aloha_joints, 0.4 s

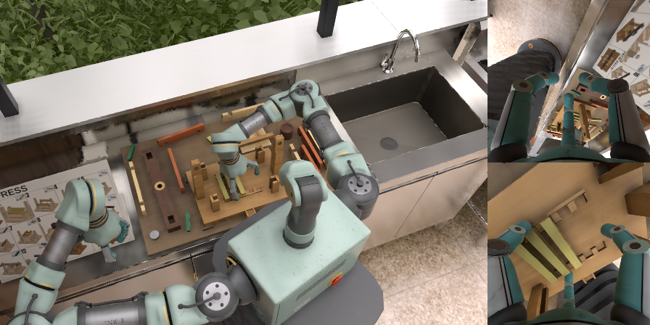R joints 88 26 -104 110 -130 107 37, 427 -127 68, -4 -20 -98, -97 -23 9, 118, tips 0 -70 147, 54 31 148, -59 35 147. L joints 109 71 -79 127 -121 140 45, 333 342 306, 0 0 -100, 78 62 0, 36, tips 0 27 147, 22 -13 147, -22 -13 146. Torso joints 404. Base. Camera -245 350 1352, 46 -34 -82, -59 -81 0
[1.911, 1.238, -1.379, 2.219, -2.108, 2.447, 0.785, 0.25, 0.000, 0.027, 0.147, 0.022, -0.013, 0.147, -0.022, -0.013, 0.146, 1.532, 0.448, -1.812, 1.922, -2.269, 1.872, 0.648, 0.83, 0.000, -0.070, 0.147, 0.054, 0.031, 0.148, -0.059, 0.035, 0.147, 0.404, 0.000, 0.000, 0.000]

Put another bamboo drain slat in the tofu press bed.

[1.911, 1.238, -1.380, 2.218, -2.108, 2.447, 0.785, 0.25, 0.000, 0.027, 0.147, 0.022, -0.013, 0.147, -0.022, -0.013, 0.146, 1.532, 0.448, -1.814, 1.926, -2.273, 1.872, 0.652, 0.88, 0.000, -0.075, 0.146, 0.058, 0.033, 0.148, -0.063, 0.036, 0.147, 0.404, 0.000, 0.000, 0.000]
